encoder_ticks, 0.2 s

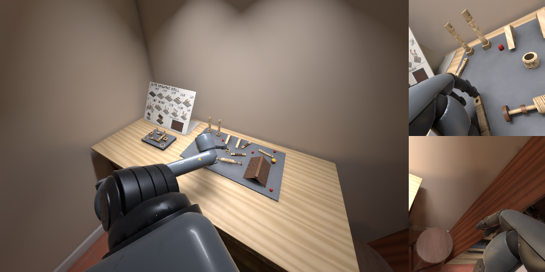R joints 38 75 -10 126 69 -93 48, 540 -275 1140, 0 0 -100, 100 0 0, 96, tips 17 -13 122, 29 106 123, 6 107 125, -18 107 121. L joints -29 43 9 123 9 -82 75, 366 530 824, 0 0 -100, -41 -91 0, 53, tips 16 1 124, 28 -94 125, 6 -45 64, -13 -42 57. Torso joints 633. Base. Head 60 39. Camera 93 74 1399, 39 67 -63, 87 -50 0
2485,2906,1929,3482,2837,994,2593,96,17,-13,122,29,106,123,6,107,125,-18,107,121,1721,2541,2154,3448,2151,1110,2902,53,16,1,124,28,-94,125,6,-45,64,-13,-42,57,633,0,0,2048,2730,2493

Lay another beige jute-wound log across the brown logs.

2485,2906,1929,3482,2837,994,2593,96,17,-13,122,29,106,124,6,107,125,-18,107,121,1719,2546,2159,3454,2158,1105,2902,38,19,-17,125,27,-77,126,6,-45,64,-13,-42,58,633,0,0,2048,2729,2493
